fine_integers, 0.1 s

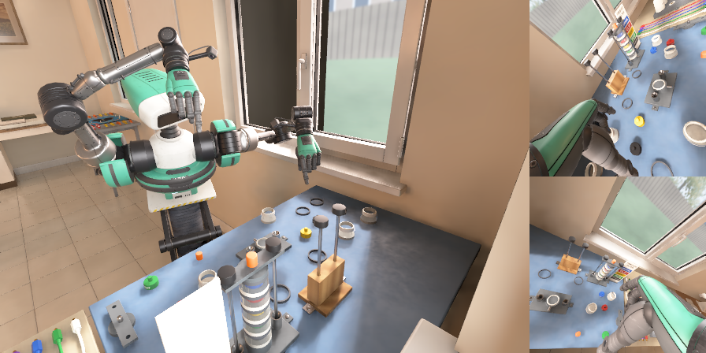R 427 53 432, 0 0 -100, 100 0 0, 72, tips 15 -12 123, 16 105 124, 6 43 75, -10 40 66, -21 39 60. L 389 405 198, 0 1 -100, -95 32 1, 72, tips 15 12 123, 15 -106 124, 6 -44 74, -10 -40 67, -21 -39 60. Base. Camera 1146 -37 583, -85 33 -41, 38 92 -5
42747,5262,43228,-22203,-22214,11,7176,1510,-1230,12299,1551,10548,12381,583,4345,7473,-991,3988,6622,-2106,3891,5987,38860,40541,19794,-18331,25438,219,7191,1513,1229,12299,1550,-10552,12379,596,-4371,7426,-970,-3967,6651,-2098,-3895,5984,0,0,0

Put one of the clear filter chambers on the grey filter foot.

42731,5258,43210,-22199,-22218,1,7179,1492,-1200,12307,1569,10563,12422,581,4344,7462,-995,4018,6614,-2141,3910,6013,38822,40172,19255,-18261,25608,30,7177,1502,1198,12309,1569,-10565,12421,595,-4370,7415,-977,-3972,6626,-2141,-3911,6011,-4,-4,2
